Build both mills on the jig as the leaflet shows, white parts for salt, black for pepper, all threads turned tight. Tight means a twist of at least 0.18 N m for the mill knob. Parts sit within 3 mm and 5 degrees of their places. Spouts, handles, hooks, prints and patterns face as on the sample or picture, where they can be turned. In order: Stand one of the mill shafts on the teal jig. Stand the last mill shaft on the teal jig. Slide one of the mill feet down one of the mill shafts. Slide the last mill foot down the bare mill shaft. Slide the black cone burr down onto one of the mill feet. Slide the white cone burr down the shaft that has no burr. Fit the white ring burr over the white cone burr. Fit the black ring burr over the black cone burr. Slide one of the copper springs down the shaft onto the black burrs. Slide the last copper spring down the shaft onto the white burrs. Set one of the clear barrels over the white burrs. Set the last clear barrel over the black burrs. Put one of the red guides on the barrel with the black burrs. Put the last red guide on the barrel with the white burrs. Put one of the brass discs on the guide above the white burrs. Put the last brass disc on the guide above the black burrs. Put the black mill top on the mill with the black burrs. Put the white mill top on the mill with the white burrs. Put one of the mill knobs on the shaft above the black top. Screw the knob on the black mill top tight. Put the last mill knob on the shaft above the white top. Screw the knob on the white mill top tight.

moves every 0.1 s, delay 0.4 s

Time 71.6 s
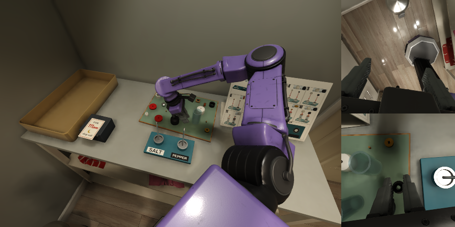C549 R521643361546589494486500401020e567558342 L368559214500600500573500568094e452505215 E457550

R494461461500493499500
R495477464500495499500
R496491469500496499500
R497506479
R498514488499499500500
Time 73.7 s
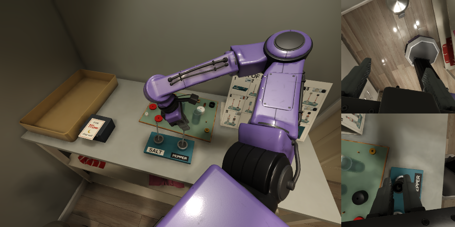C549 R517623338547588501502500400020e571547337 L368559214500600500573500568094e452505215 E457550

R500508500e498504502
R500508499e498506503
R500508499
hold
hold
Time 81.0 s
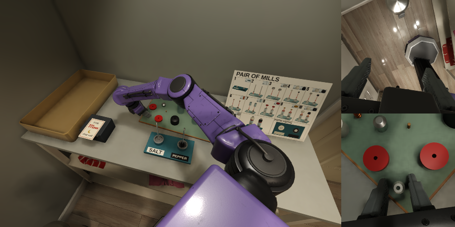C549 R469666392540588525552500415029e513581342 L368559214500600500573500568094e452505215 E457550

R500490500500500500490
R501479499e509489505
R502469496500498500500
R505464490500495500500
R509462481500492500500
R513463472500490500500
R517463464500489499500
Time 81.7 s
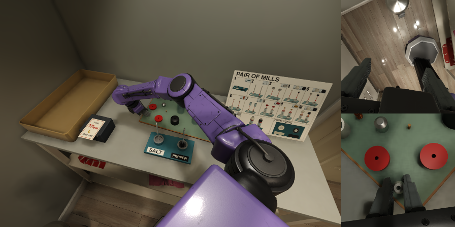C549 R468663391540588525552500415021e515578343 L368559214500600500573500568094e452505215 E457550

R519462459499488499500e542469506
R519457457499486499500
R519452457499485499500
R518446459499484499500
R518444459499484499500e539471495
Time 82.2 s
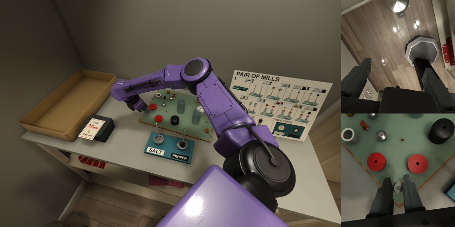C549 R471650385537588529560501420021e524568346 L368559214500600500573500568094e452505215 E457550

R518446459499484499500
R518452457500485499500
R519460456500486499500
R520470455500487499500
R518483459499490499500e523492495
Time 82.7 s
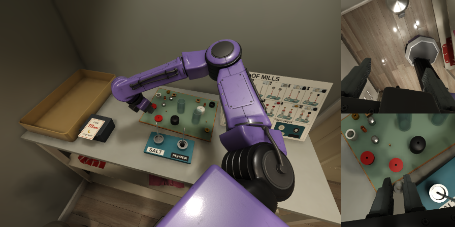C549 R478632369531588535575501434021e540555346 L368559214500600500573500568094e452505215 E457550

R515496466499492499500
R510508477
R506515487
R503514494
hold
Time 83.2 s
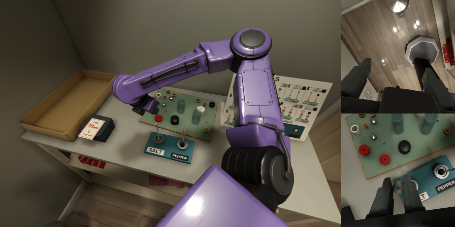C549 R485617351523588541586500450021e553548343 L368559214500600500573500568094e452505215 E457550

R500504499
hold
hold
R500500500
hold
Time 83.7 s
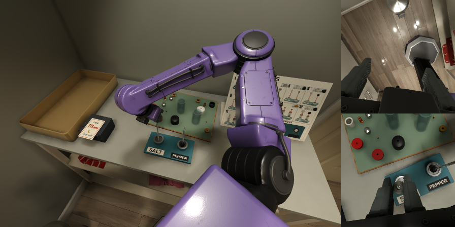C549 R488621347523588541588499452021e554549343 L368559214500600500573500568094e452505215 E457550

R500501501
R500501501501500501500
R500502501
R500504500
R500505500
R500506500
R500507500
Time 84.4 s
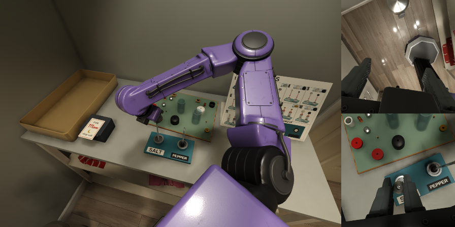C549 R487621347523588541588500452021e553550343 L368559214500600500573500568094e452505215 E457550

R500507500
R500507500
R500507500
R500507500
R500507500
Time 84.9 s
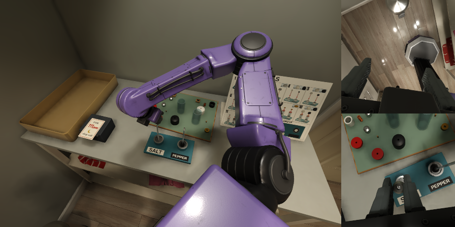C549 R487623347522588542588501452021e553550344 L368559214500600500573500568094e452505215 E457550

R500507500
R500507499
R500507499
R500507500
hold
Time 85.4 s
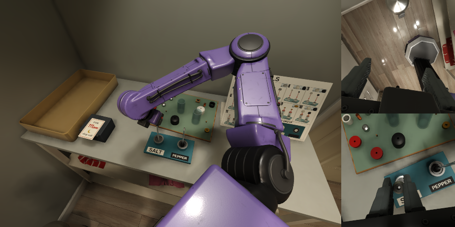C549 R487626347522588542588501452021e552551344 L368559214500600500573500568094e452505215 E457550

hold
hold
hold
R500509499
R500520500e496512504
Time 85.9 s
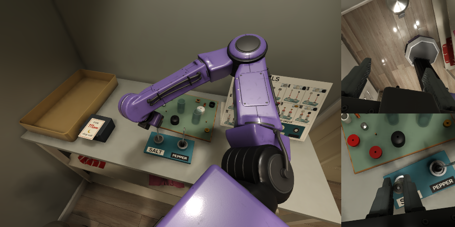C549 R487628347522588542588501452021e552552345 L368559214500600500573500568094e452505215 E457550

R500535500
R500546500
R500554500
R500556500e486526507
R500550500e486526505
R500542499
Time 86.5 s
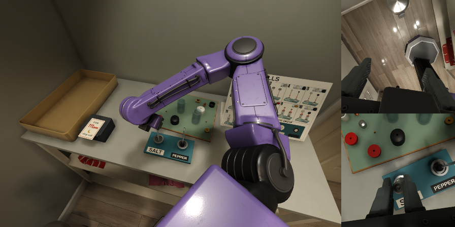C549 R487635347523588542588500452021e549556346 L368559214500600500573500568094e452505215 E457550

R501531499
R500522499
R500513500
R500507500
hold
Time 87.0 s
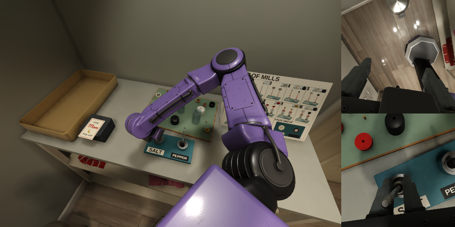C549 R487652347523588542588500452021e545563348 L368558214500600500573500568094e452505215 E457550

hold
hold
R500500500500500500516
hold
hold
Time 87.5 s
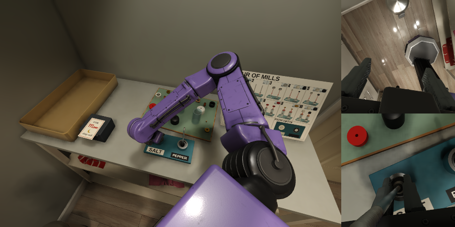C549 R487658347522588542588501452021e543566348 L368558214500600500573500568094e452505215 E457550

hold
R500495500
R500485501
R500469501
R500453501e515479496
R500440500e518474494
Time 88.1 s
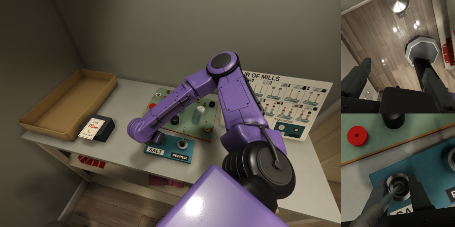C549 R487658347522588542588501452037e543566348 L368558214500600500573500568094e452505215 E457550

R500431499e521472493
R500429499e520470491
R500430500e518470490
R500439504500499499513e515474490
R500451510500497499500e515485493
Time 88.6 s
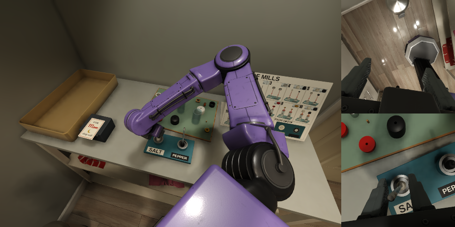C549 R487641347522588542588501452037e548558347 L368558214500600500573500568094e452505215 E457550

R499468523500494499500e515496496
R498485539500491500500e518511500
R497501555500488500500
R496513565500485500500
R496523569500483500500
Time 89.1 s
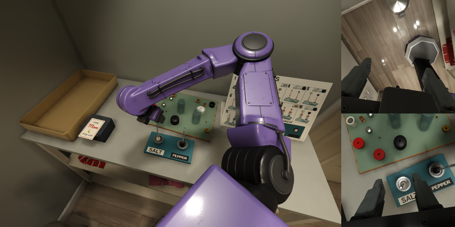C549 R487620349521588542589501454050e554551344 L368559214500600500573500568094e452505215 E457550

R496529570501481500500
R496535568501480500500
R495539566501479500500
R495542564501479500500
R495543564501479501500
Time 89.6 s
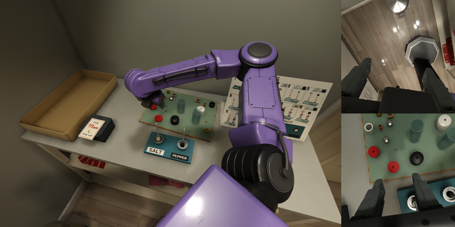C549 R486623372513589544596500472050e561559344 L368559214500600500573500568094e452505215 E457550

R495541565501479501500e493521504
R495537567501479501500e487520505
R495532569501480501500e483521505
R495527571501481501500
R495524568501483501500
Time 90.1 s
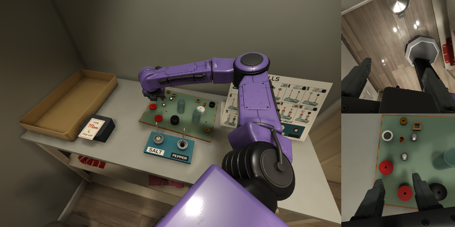C549 R484637394503589546600500495050e561565346 L368559214500600500573500568094e452505215 E457550

R495524561502485501500
R496524548502488501500
R497525532502492501500
R498520518501495500500
R499514508
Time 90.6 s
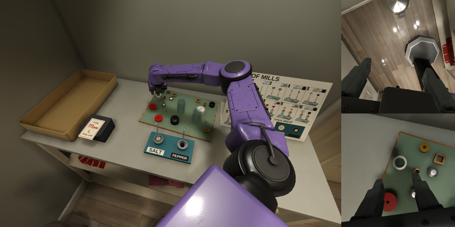C549 R482649422490589545598500521050e550574348 L368559214500600500573500568094e452505215 E457550

hold
hold
hold
hold
R500509500
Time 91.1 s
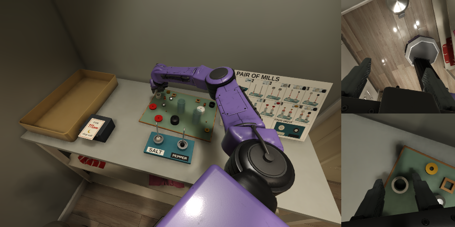C549 R482656430487588545596500528050e544578348 L368559214500600500573500568094e452505215 E457550

R499518500
R500524500
R499523500
R500516500
hold
hold
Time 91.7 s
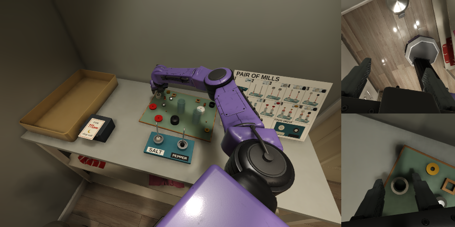C549 R482659431487588545596500529050e541581348 L368559214500600500573500568094e452505215 E457550

R500501500500500501478
R500500500
hold
R500500500500500500500
hold
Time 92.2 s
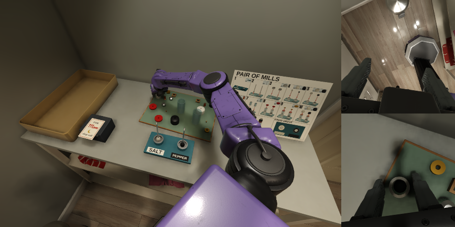C549 R481664431487588545596500529049e540582348 L368559214500600500573500568094e452505215 E457550

hold
R500490500500500500490
R501480499
R501471495500502500500e516487501
R502467487500505500500e521482501
R502467475500508500500
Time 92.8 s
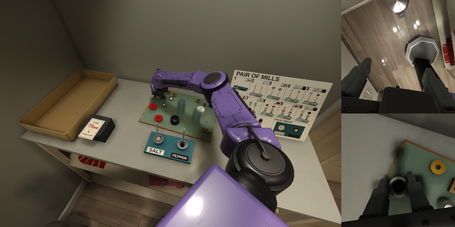C549 R481664431486588545596500529034e540582348 L368559214500600500573500568094e452505215 E457550

R503468462500510500500
R504470449500513500500
R505471440500515500500
R505470435500517500500e528482495
R505468434499518499500e523486495
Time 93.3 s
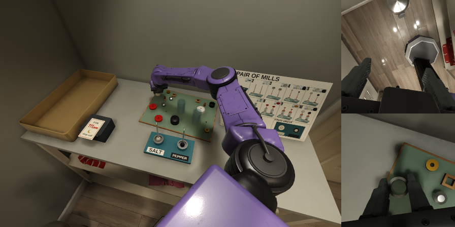C549 R482655428488588546597501525034e546577348 L368559214500600500573500568094e452505215 E457550

R505464436499518499500e518485495
R505459439499519499500e514483495
R505456441500519499500
R505455441500519499500
R505456440500519499500
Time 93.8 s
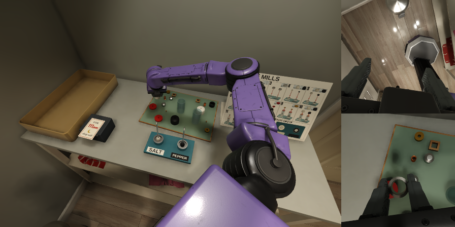C549 R483643407496588548600501506034e558569347 L368559214500600500573500568094e452505215 E457550

R505458438499519500500
R505463436499519499500
R506469433499518499500e491475496
R506476432499517499500
R505483434499515499500
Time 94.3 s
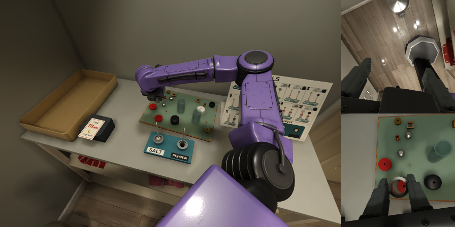C549 R485626382509588547598501480034e562560345 L368559214500600500573500568094e452505215 E457550

R505493442499513499500
R504502453499510499500
R503511468
R502517482
R501515492
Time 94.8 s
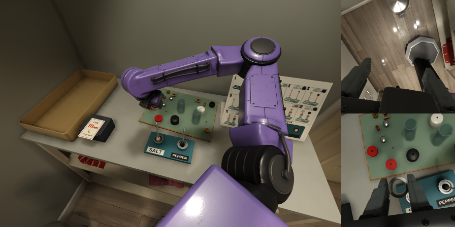C549 R487615357518588543591501459034e558550343 L368558214500600500573500568094e452505215 E457550

R500510497500501500500
hold
R500501499
hold
hold
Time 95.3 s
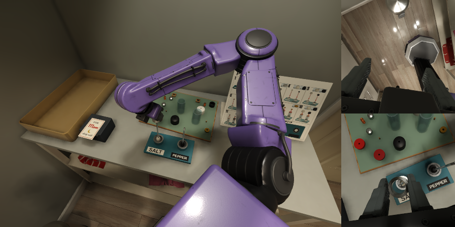C549 R487619347522588542588500453034e554548343 L368558214500600500573500568094e452505215 E457550

R500509500
R500519501e497512505
R500534501
R500545501
R500552500
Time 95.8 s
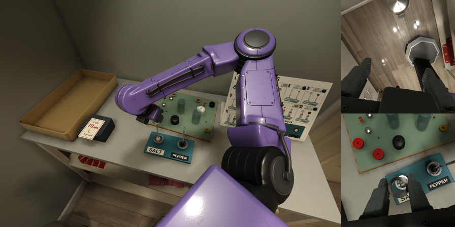C549 R487620347522588542588501452034e554548343 L368558214500600500573500568094e452505215 E457550

R500555500e485525508
R500554500e485526507
R501551500e486526506
R501543499e490521505
R500532499
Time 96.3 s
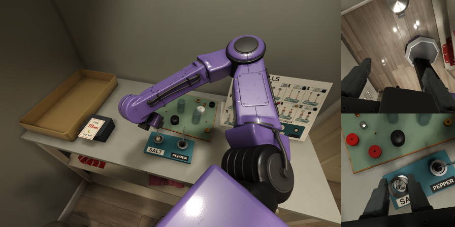C549 R487634347523588542588500452034e549555346 L368559214500600500573500568094e452505215 E457550

R500520499
hold
hold
hold
hold
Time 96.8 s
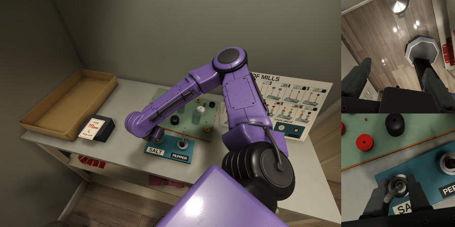C549 R487651347522588542588500452034e545563348 L368559214500600500573500568094e452505215 E457550

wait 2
R500501499500500499500
R500503499
R500505500
R500506500
R500507500
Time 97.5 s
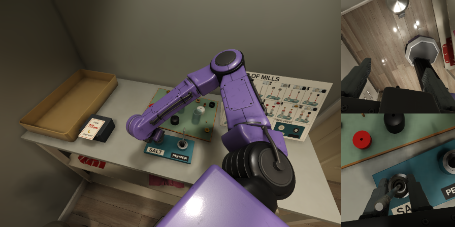C549 R487653347522588542588501452034e545564348 L368559214500600500573500568094e452505215 E457550

R500507500
R501508500
R500508500
R500508500
R500508500
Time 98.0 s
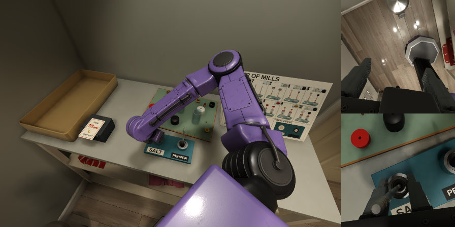C549 R487655347523588542588500452033e544564348 L368559214500600500573500568094e452505215 E457550

R500507500
R500505500
R500500500
hold
hold
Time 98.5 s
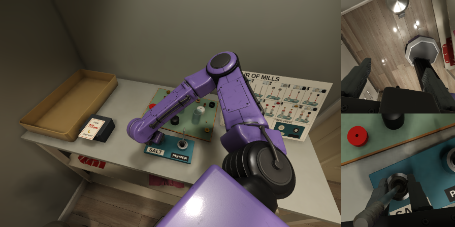C549 R487658347523588542588500452033e543566348 L368559214500600500573500568094e452505215 E457550

hold
hold
hold
R500500500500500500517
hold
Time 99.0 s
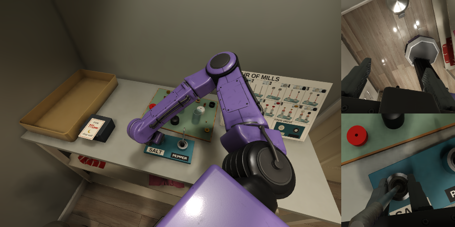C549 R487658347523588542588500452033e542566348 L368559214500600500573500568094e452505215 E457550

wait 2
R500499499
R500491499
R500480500
R500463500
R500449501e516475495
R500437500e519471493
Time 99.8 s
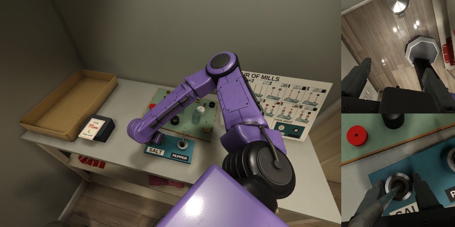C549 R487658347523588542588500452050e542566348 L368559214500600500573500568094e452505215 E457550

R500430500e522471492
R500429500
R500431500
R505442504500502499500
R511454508500505499500
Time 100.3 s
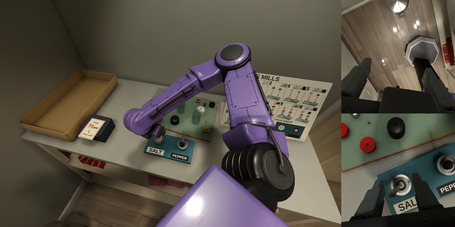C549 R487642347522588542588500452050e547559347 L368559214500600500573500568094e452505215 E457550

R524470519500511499500e528496493
R537483529500515500500
R549495539500520500500
R556503544500522500500
R558509545500524499500
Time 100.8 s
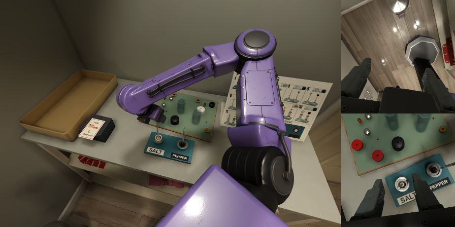C549 R490618349524588541586500449050e556548343 L368559214500600500573500568094e452505215 E457550

R557513544500525499500e540529491
R555517542500525499500
R554520541500526499500
R553523540501526499500
R552525540501526499500
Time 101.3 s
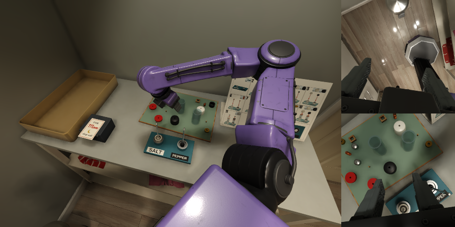C549 R509618364534588532569500427050e573556339 L368559214500600500573500568094e452505215 E457550

R551527538501526499500
R550528538501526500500
R550529538501525500500
R549530538501525500500
R550531539500525499500
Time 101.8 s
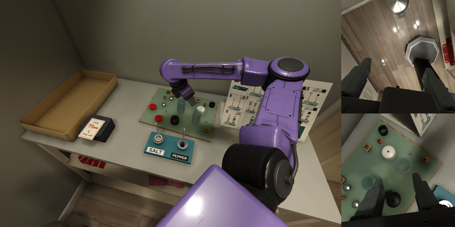C549 R527625378542588520544500410050e581564337 L368559214500600500573500568094e452505215 E457550

R551532540500525499500
R551533541501525500500
R551535540501524500500e478502513
R546535537502522500500e474506515
R539535532501518500500e470510516
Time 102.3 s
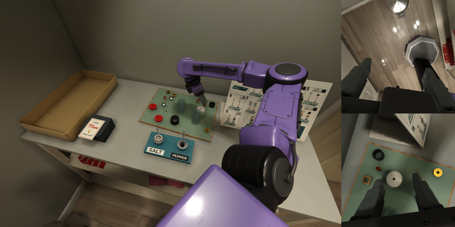C549 R546637392547588505512499401050e582567336 L368559214500600500573500568094e452505215 E457550

R528533524501513500500
R518529516501508500500
R509521509
hold
hold
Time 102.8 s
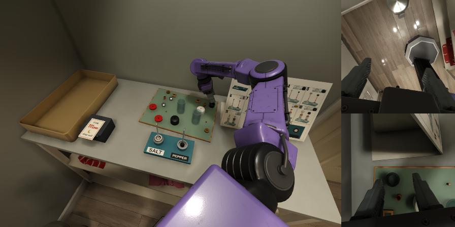C549 R564650406546588490482499402050e574568341 L368559214500600500573500568094e452505215 E457550

R500501500501500500500
hold
R500500500
R500501500
R499508499
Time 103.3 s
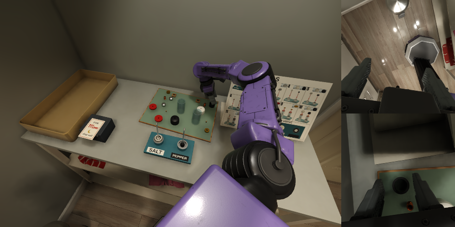C549 R567656409546588489477500403050e568571344 L368559214500600500573500568094e452505215 E457550

R499516498
R499522498
R499523499
R499517500
hold
